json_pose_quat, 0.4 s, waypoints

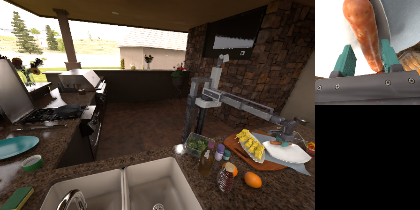R 916 61 967, 1 22 -98, -90 43 9, 49. Base. Camera 1320 -1181 1592, -87 30 -40, 31 95 4
{"arm": {"position": [0.916, 0.061, 0.967], "rotation": [0.063, -0.526, 0.843, 0.090], "gripper": 0.049}, "base": [0.000, 0.000, 0.000]}

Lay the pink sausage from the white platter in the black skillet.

{"arm": {"position": [0.916, 0.061, 0.959], "rotation": [0.064, -0.526, 0.843, 0.092]}}
